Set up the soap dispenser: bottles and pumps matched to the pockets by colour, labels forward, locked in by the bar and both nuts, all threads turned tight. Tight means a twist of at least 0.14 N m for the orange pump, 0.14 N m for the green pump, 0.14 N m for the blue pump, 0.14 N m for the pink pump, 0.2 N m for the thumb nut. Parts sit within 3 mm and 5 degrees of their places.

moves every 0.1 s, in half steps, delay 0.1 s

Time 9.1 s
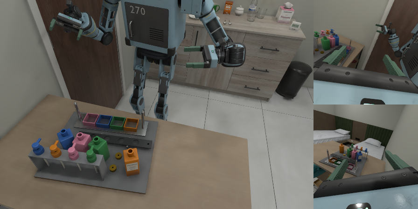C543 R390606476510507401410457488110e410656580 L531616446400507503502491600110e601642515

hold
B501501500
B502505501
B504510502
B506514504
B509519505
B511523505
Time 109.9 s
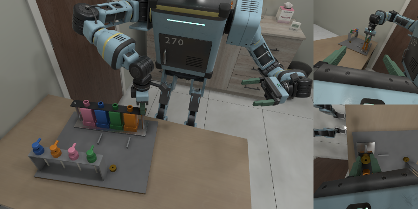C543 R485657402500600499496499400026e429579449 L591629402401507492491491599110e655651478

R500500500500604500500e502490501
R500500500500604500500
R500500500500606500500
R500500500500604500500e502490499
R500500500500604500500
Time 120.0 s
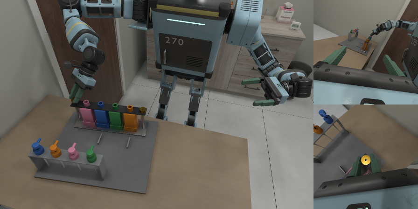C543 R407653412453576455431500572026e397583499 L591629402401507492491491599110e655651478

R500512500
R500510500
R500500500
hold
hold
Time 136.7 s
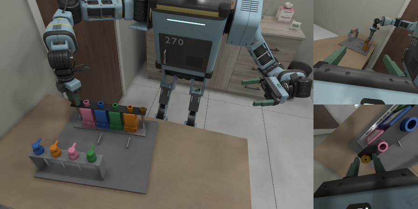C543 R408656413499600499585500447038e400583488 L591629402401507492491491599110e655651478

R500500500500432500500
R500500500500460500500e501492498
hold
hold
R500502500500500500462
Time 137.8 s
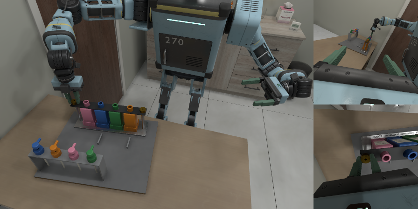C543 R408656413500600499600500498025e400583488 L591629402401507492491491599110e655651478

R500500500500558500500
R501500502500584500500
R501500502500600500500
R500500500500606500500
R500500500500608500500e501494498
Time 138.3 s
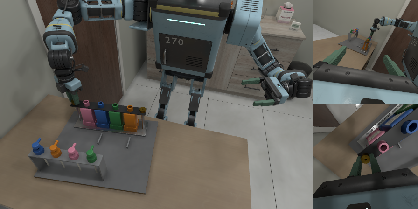C543 R408656413499600499576500435024e400584488 L591629402401507492491491599110e655651478

R500500500500608500500
R500500500500608500500
R500500500498608501500
R500500500498610501500e500494500
R500500500498608501500
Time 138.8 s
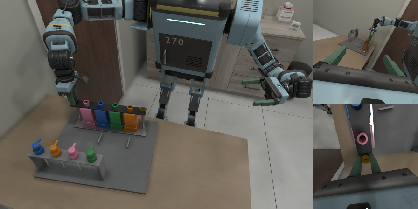C543 R408657413499600500484500401024e400583488 L591629402401507492491491599110e655651478

R502500499498608501500
R501500498498608501500e501496502
R499500498498608501500
R499500498498608501500
R499500498498608501500e501494502
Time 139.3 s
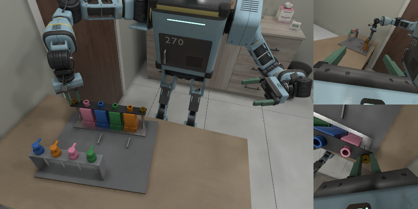C543 R408657413500600500407500462024e400582487 L591629402401507492491491599110e655651478

R499500498498610501500
R499500498498608501500
R499500498498608501500
R499500498498608501500e500492500
R499500498498608501500
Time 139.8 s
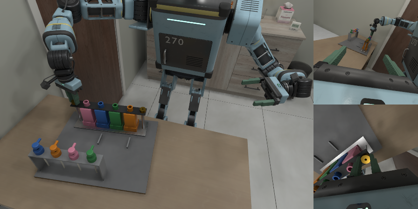C543 R408657413500600500420500560024e400582487 L591629402401507492491491599110e655651478

R499500498498610501500
R499500498498608501500
R500500500498610501500e501494498
R500500500498608501500
R500500500498608501500
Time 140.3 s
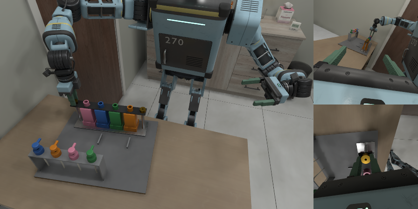C543 R408657413500600499510501600024e401580487 L591629402401507492491491599110e655651478

R500500500500610500500
R500500500500606500500e501494498
R500500500500588500500
R500500500500568500500
R500500500500540500500
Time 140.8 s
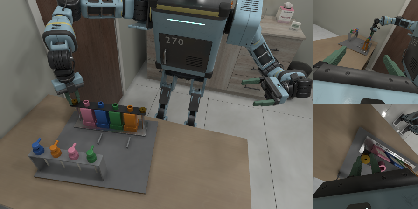C543 R408657413500600499585501552024e401579486 L591629402401507492491491599110e655651478

hold
hold
hold
R500500500500500500514
hold
hold
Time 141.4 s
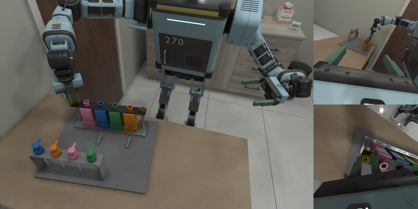C543 R408657413500600499591500542025e401579486 L591629402401507492491491599110e655651478

hold
R500500500500486500500
R500500500500458500500
R500500500500432500500e500498500
R500500500500410500500
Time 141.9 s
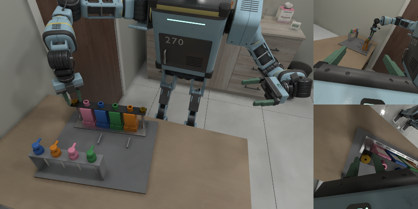C543 R408657413500600499584501554038e401580487 L591629402401507492491491599110e655651478

R500500500500396500500
R500500500500392500500
R498500501501392502500e500502500
R500500500501390502500
R500500500500392500500
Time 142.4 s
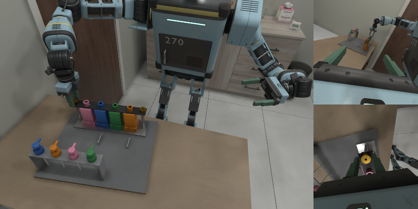C543 R408657413499600499504501600038e401580487 L591629402401507492491491599110e655651478

R500502500500392500500e499502502
R500500500500392500500
R502500499500392500500
R500500500500392500500
R500500500500392500500e501496502
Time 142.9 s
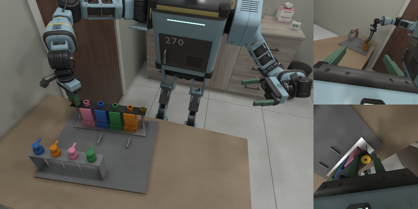C543 R408657413499600499417500556038e400582487 L591629402401507492491491599110e655651478

R500500500500390500500
R500498500501392502500
R500502500502392501500
R500500500500392500500
R500500500500392500500e500500500
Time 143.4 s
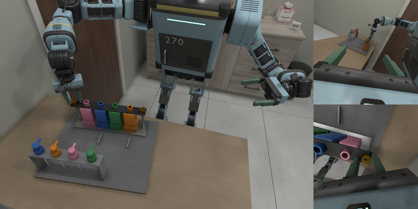C543 R408657413499600499410499457038e400582487 L591629402401507492491491599110e655651478

R500500500500392500500
R499500498500392500500
R498502501500392500500
R500500500500392500500e500498500
R500500500501392502500
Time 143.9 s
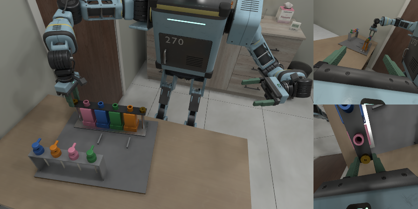C543 R408657413500600499489499401038e400583488 L591629402401507492491491599110e655651478

R502498499501392502500
R500500500502392499500
R500500500502392499500e500500500
R500500500500392500500
R500500500501402502500
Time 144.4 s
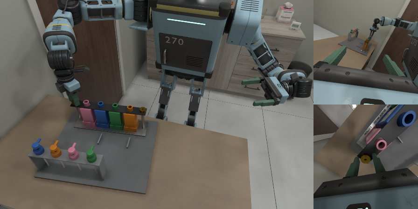C543 R408657413500600499579500439038e400584488 L591629402401507492491491599110e655651478

R500500500501420502500
R500500500500446500500
R500500500500474500500
R500500500500494500500
hold
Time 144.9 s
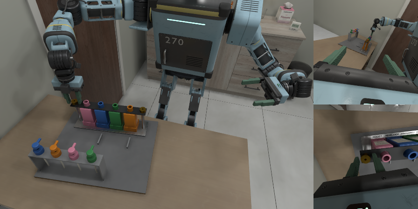C543 R408657413499600499600501498038e400585488 L591629402401507492491491599110e655651478

R500500500500502500462
hold
hold
hold
hold
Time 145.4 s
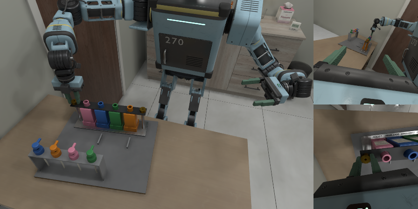C543 R408657413499600499600501497026e400585488 L591629402401507492491491599110e655651478

hold
R500500500500526500500e501492498
R500500500500556500500
R500500500500580500500
R500500500499596498500
R500500500499604498500e500496500
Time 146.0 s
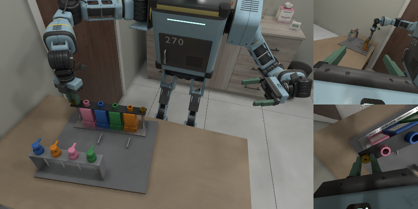C543 R408657413499600499588501453026e400584488 L591629402401507492491491599110e655651478

R500500500498606501500
R502500499498604501500
R502500499499606498500
R502500499499606498500e501494498
R502500499498604499500
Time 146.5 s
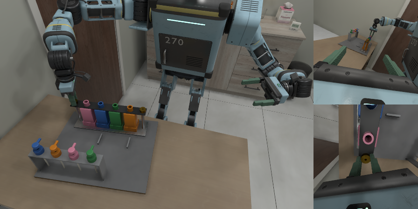C543 R408657413499600500508500400026e400584487 L590629402401507492491491599110e655651478

R502500499498606501500
R502500499498606501500
R502500499498606501500e501492502
R501500498498604499500
R501500498498604501500
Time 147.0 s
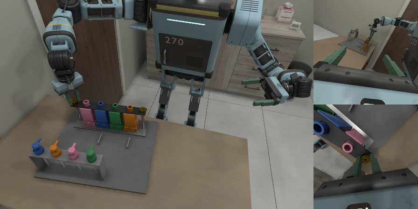C543 R408657413499600500421499439026e400582487 L591629402401507492491491599110e655651478

R499500498498604501500
R499500498498606501500
R499500498498606501500e501492498
R499500498498604501500
R499500498498604501500
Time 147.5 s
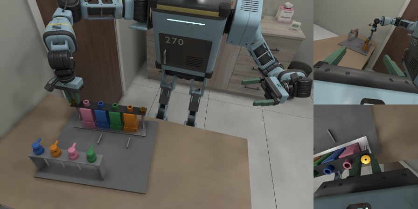C543 R408657413499600499406500534026e400581487 L591629402401507492491491599110e655651478

R499500498498606501500
R499500498500606500500e501494498
R499500498500604500500
R499500498498604501500
R499500498498604501500
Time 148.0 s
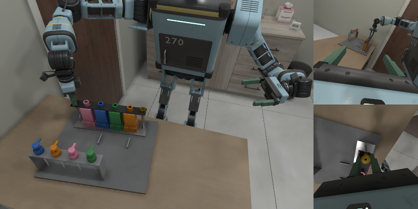C543 R408657413499600500477500597026e401581487 L591629402401507492491491599110e655651478

R498500501498602499500e501492498
R498500501498588499500
R498500501500570500500
R500500500500550500500
R500500500500536500500
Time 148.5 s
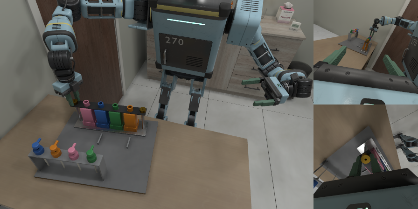C543 R408657413500600499554501584026e401579487 L591629402401507492491491599110e655651478

R500500500500528500500
R500500500500526500500
R500500500500516500500
hold
hold
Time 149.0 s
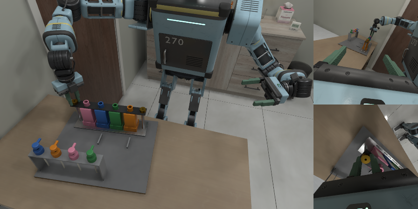C543 R408657413500600499571501570025e401580487 L591629402401507492491491599110e655651478

R500500500500510500500
R500500500500522500500
R500500500500524500500
R500500500500522500500
R500500500500516500500
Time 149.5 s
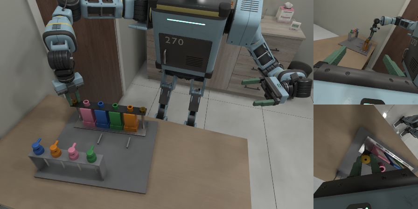C543 R408657413500600499580501560024e401580486 L591629402401507492491491599110e655651478

hold
hold
R500500500500512500500
R500500500500520500500
R500500500500514500500
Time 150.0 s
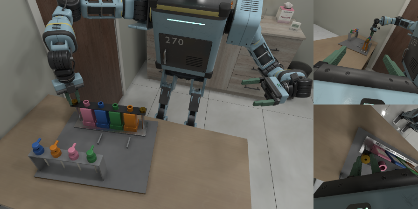C543 R408657413500600499586501552024e401580486 L591629402401507492491491599110e655651478

hold
hold
R500500500500502500516
hold
hold
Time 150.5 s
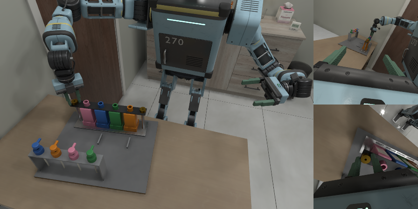C543 R408657413500600499587501548038e401580486 L591629402401507492491491599110e655651478

hold
R500500500500486500500
R500500500500460500500
R498500501500432500500e500498500
R498500501500408500500
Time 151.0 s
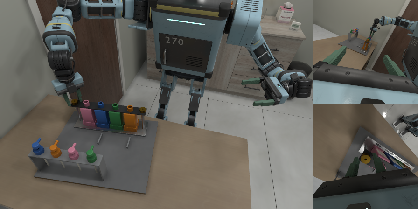C543 R408657413500600499576501565040e401580486 L591629402401507492491491599110e655651478

R500500500500396500500
R500500500500392500500
R500500500501392502500e500500500
R500500500501390502500
R502500499500400500500
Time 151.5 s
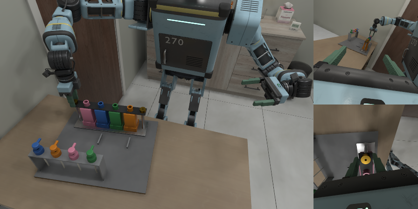C543 R408657413499600499487500599040e401580487 L591629402401507492491491599110e655651478

R500502500500420500500
R500494500500446500500
R500482500500476500500
R499474496498492501508e501482504
R497474488495494503500e502484499
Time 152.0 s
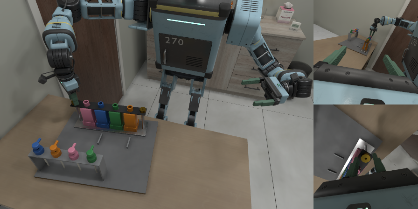C543 R408654413499600499439500579040e400581487 L591629402401507492491491599110e655651478

R495478472491490506500
R487484452486484508500
R483488436482480511500
R481492428479480514500
R483492426477478514500
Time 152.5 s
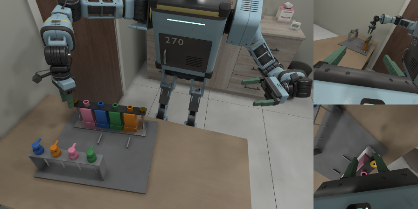C543 R405650401492599486428504569048e402579484 L591629402401507492491491599110e655651478

R483492426477476514500
R481492426477476514500e512500474
R483492426477476514500
R483492426477476514500
R485492427477476514500
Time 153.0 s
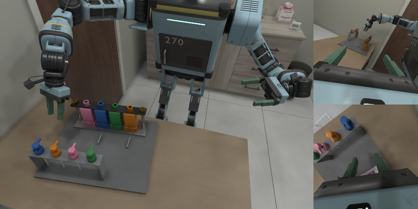C543 R400647380485592463414506550048e405580477 L591629402401507492491491599110e655651478

R483490426477476514500
R483490426477476514500
R485492427477478514500
R487492433479480514500
R491492449482482511500
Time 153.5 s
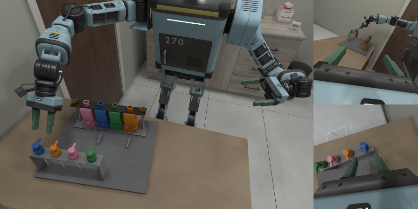C543 R396645361484580442404502529048e409585469 L591629402401507492491491599110e655651478

R493494467487488507500
R495496483
R498500492498498501500
hold
hold
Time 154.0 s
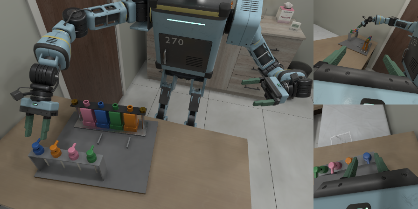C543 R394644354486575435402500521048e412588465 L591629402401507492491491599110e655651478

hold
hold
R499508498
R498518494
R497534488
R496544485
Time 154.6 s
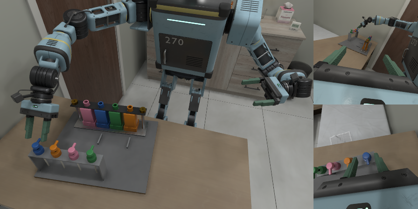C543 R394647353486574435402500521048e412589464 L591629402401507492491491599110e655651478

R496548485
R496540486
R497530488
R498520492
R499512496
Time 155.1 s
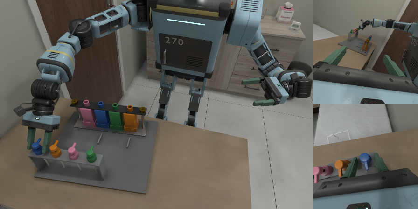C543 R393657349486575435402500521048e418597458 L591629402401507492491491599110e655651478

hold
hold
R500500500500502500471
hold
R500500500
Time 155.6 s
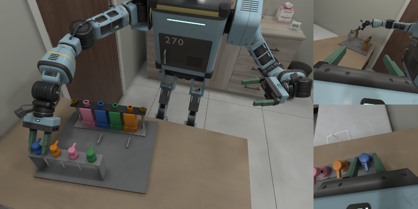C543 R393658349485575435402500522033e418598458 L591629402401507492491491599110e655651478

hold
R498498501
R498488501
R500472500
R500450500
R500428500
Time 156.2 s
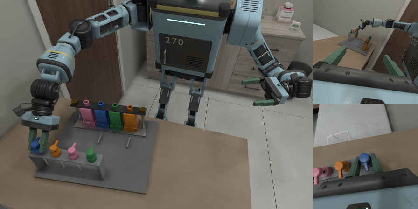C543 R393655349485574435403500522031e418597458 L591629402401507492491491599110e655651478

R501410502e488448511
R501404502e492446508
R500412500e498456507
R503426503e496464507
R515446517e484466525
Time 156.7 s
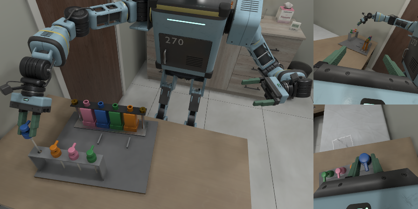C543 R393632349485574435402500522031e415584461 L591629402401507492491491599110e655651478

R528466536500498500500e470468545
R544480557
R558492572
R563500577501498498500
R566502578
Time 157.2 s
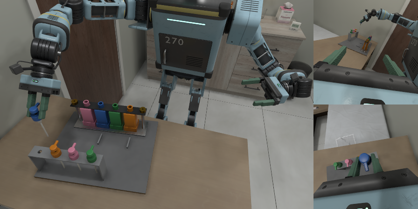C543 R402623361485574434402500521031e407576474 L591629402401507492491491599110e655651478

R566502580502498499500
R564502580502498499500e478492559
R564502579e483496552
R564502579502498499500e484502550
R562504581e485506547
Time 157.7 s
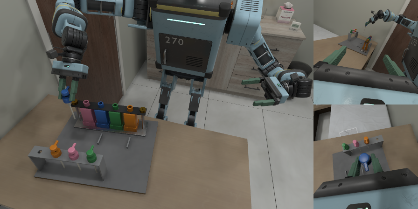C543 R420623383487574434402500520031e400574490 L591629402401507492491491599110e655651478

R560502581e487502547
R553502575
R546500567
R533504547
R518500528
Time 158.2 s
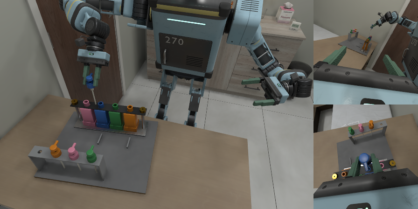C543 R435624404487575435402500519031e397575502 L591629402401507492491491599110e655651478

R509500512
hold
R500500500
hold
hold
hold
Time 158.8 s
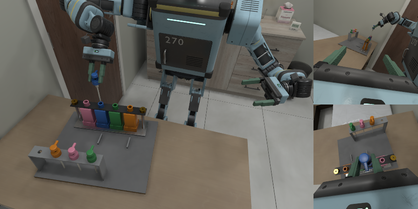C543 R438624407487575435402500519031e397576503 L591629402401507492491491599110e655651478

hold
R501510498498498499500
R501520496
R499536498
R499552498e501510489
R499566498
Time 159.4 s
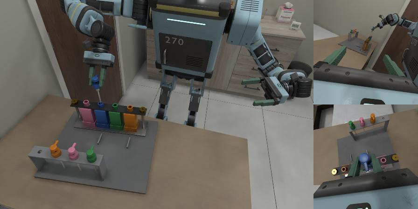C543 R438630407488574434402501519031e397578503 L591629402401507492491491599110e655651478

R500570500
R501570502
R500558500
R500544500
R500526500
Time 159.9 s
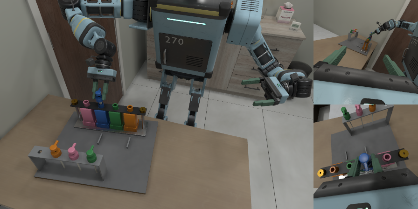C543 R438647407488574434402500519031e397584500 L591629402401507492491491599110e655651478

R500510500
R500502500
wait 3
R500502500
R500504500
R498506501e499496498
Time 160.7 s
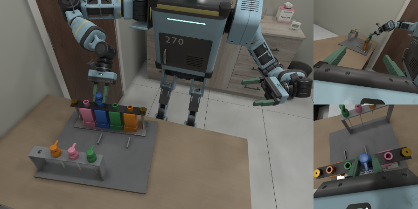C543 R438650406488574434402500519031e397586499 L591629402401507492491491599110e655651478

R499510502
R501510502
R500510500
R499510498
R500506500
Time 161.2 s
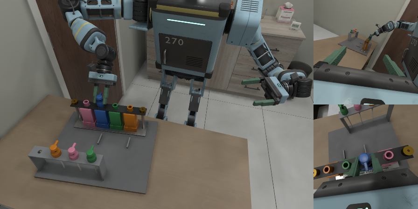C543 R437653407488574434402500518031e397586498 L591629402401507492491491599110e655651478

R500500500 L500500500
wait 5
R500500500500500500515
hold
hold
hold
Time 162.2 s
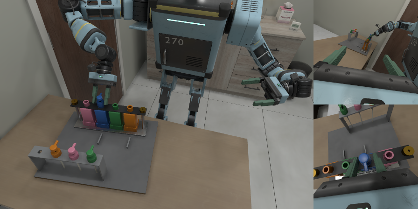C543 R437653407488574434402500518046e397586498 L591629402401507492491491599110e655651478

hold
R500500500504498499500
R500500500508494500500
R500500500515490502500
R502500501521486503500
